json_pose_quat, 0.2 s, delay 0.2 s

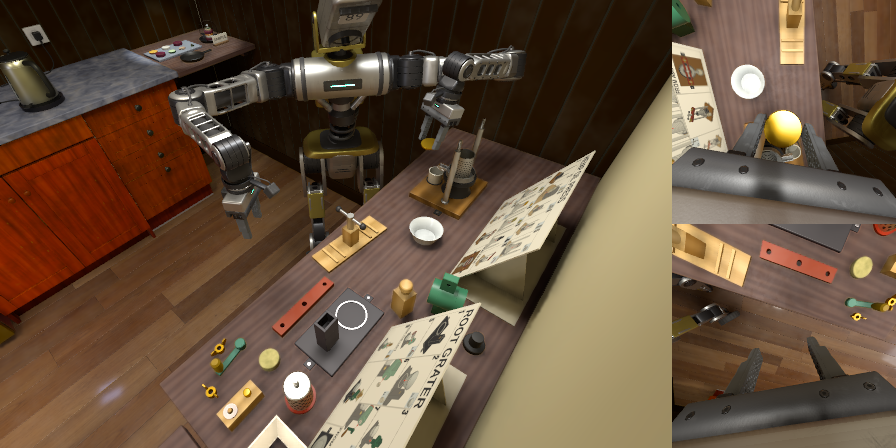R 523 -272 247, 0 0 -100, 97 -26 0, 63. L 281 238 287, 8 -22 -97, -92 -39 1, 51. Base. Camera 1130 -94 846, -69 4 -72, 9 100 -4
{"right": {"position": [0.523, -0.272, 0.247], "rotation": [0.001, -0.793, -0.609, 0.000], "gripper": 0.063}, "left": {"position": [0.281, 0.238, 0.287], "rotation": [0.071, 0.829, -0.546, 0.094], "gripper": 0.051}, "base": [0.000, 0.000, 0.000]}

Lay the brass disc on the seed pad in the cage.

{"right": {"position": [0.523, -0.272, 0.246]}, "left": {"position": [0.238, 0.339, 0.311], "rotation": [0.098, 0.794, -0.587, 0.123], "gripper": 0.045}}
